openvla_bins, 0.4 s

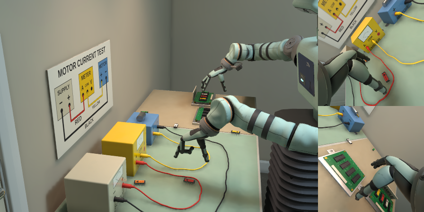R 257 -77 1636, 0 93 36, -100 -2 7, 81, tips 13 -10 103, 18 89 104, 3 90 105. L 102 163 1112, -1 94 35, 97 10 -24, 61, tips 13 11 103, 13 -89 104, 5 -36 63. Base. Camera 638, 0 -93 -36

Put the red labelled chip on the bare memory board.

128 128 128 128 128 128 255 128 128 128 128 128 128 128 128 128 129 132 123 129 125 127 192 128 128 128 128 128 128 128 128 128 128 128 128
